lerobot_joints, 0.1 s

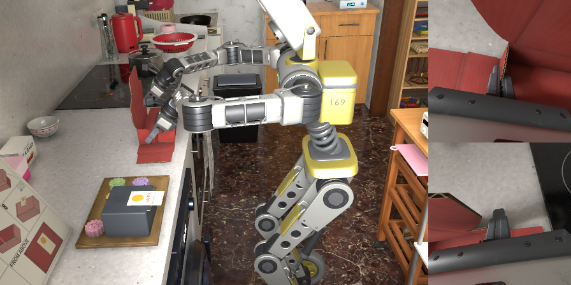R joints 81 40 -82 88 -129 59 -133, 643 -183 51, 71 10 -70, 14 -99 1, 0. L joints 92 21 -100 96 -130 77 -90, 558 53 23, 64 7 -77, 11 -99 1, 2. Torso joints 369. Base. Camera 174 1309 684, 11 -88 -47, -99 -10 -5
{"right_j1.pos": 81.0, "right_j2.pos": 40.4, "right_j3.pos": -81.7, "right_j4.pos": 88.2, "right_j5.pos": -128.9, "right_j6.pos": 58.5, "right_j7.pos": -132.6, "right_grip.pos": 0, "left_j1.pos": 92.0, "left_j2.pos": 20.7, "left_j3.pos": -99.9, "left_j4.pos": 96.2, "left_j5.pos": -129.6, "left_j6.pos": 77.2, "left_j7.pos": -90.3, "left_grip.pos": 2, "t1.pos": 368.8, "forward.pos": 0.0, "left.pos": 0.0, "turn_left.pos": 0.0}

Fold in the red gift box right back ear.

{"right_j1.pos": 80.1, "right_j2.pos": 42.3, "right_j3.pos": -81.9, "right_j4.pos": 92.1, "right_j5.pos": -130.8, "right_j6.pos": 58.9, "right_j7.pos": -129.9, "right_grip.pos": 0, "left_j1.pos": 90.3, "left_j2.pos": 20.0, "left_j3.pos": -102.4, "left_j4.pos": 97.0, "left_j5.pos": -134.2, "left_j6.pos": 77.0, "left_j7.pos": -86.7, "left_grip.pos": 0, "t1.pos": 367.5, "forward.pos": -0.1, "left.pos": 0.0, "turn_left.pos": 0.0}
